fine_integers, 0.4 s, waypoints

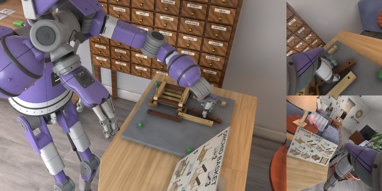R 491 -219 434, 0 0 -100, 100 0 0, 96, tips 15 -12 123, 21 106 124, 4 106 125, -13 107 122. L 553 400 44, 0 0 -100, 6 -100 0, 30, tips 15 -24 125, 23 -69 125, 7 -69 126, -10 -41 66. Base. Camera 882 -581 927, -45 64 -63, 81 59 3
49150,-21911,43389,-22203,-22220,-36,9600,1493,-1205,12306,2112,10565,12424,394,10633,12532,-1255,10668,12163,55296,39975,4383,31386,914,-23,2974,1495,-2449,12465,2348,-6917,12520,654,-6930,12575,-990,-4061,6596,0,0,0

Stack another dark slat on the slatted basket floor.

49130,-21906,43394,-22200,-22221,-37,9600,1492,-1200,12307,2112,10562,12425,393,10631,12533,-1256,10666,12164,55310,40000,3191,31388,906,2,3026,1509,-2414,12467,2349,-6921,12519,653,-6935,12572,-992,-4060,6605,-2,7,0
